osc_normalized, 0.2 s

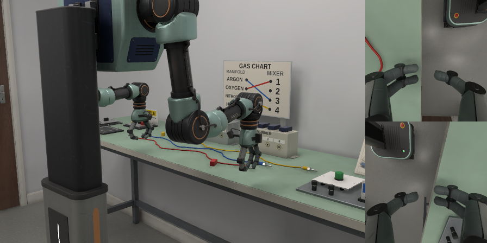R 415 -252 73, 0 0 -100, 99 12 0, 27, tips 0 -22 130, 12 22 131, -12 22 131. L 490 390 72, 0 0 -100, -99 11 0, 27, tips 0 23 130, 12 -22 131, -12 -22 131. Base. Camera -681 -946 478, 73 66 -18, 67 -74 -1

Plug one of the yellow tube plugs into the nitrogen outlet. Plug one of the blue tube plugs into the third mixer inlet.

[-0.009, -0.006, 0.002, 0.002, -0.003, 0.000, 0.58, 0.000, 0.000, 0.000, 0.000, 0.000, 0.000, 0.000, 0.000, 0.000, -0.010, -0.007, 0.008, 0.000, 0.000, 0.000, 0.57, 0.000, 0.000, 0.000, 0.000, 0.000, 0.000, 0.000, 0.000, 0.000, 0.080, 0.043, -0.007]
